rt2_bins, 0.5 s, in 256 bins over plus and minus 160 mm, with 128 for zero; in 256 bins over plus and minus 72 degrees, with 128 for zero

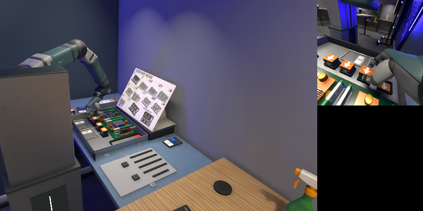R 248 -367 898, -52 3 -86, 4 100 1, 12, tips 17 27 124, 16 64 125, 7 45 63. Base. Camera -909 108 1548, 69 -60 -40, -62 -78 9

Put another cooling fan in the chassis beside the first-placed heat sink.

0 127 129 116 128 128 128 255 128 128 128 128 128 128 128 128 128 128 128 128
